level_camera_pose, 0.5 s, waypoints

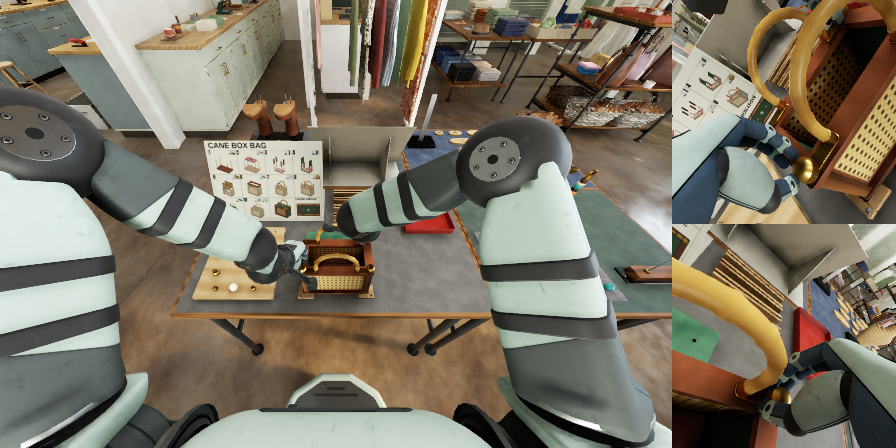R 88 536 382, 1 100 -1, 44 1 90, 14, tips 14 26 104, 20 47 104, 4 58 105, -9 37 47. L -97 535 295, 0 100 1, -18 1 -98, 11, tips 7 -33 101, 20 -56 105, 5 -57 105, -9 -34 53. Base. Head 0 50. Camera 680, 0 77 64, 100 0 0
R522634346501600499544501590014t500500500i500500500m500500500r500500500 L476634324500600501482501402011t500500500i500500500m500500500r500500500 B500500500 E500500

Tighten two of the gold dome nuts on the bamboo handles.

R523634345500600499471501596024t499495501i499510501m501500500r500497508 L478634323500600500553500415026t505513504i500499500m500501500r500500502 E501500
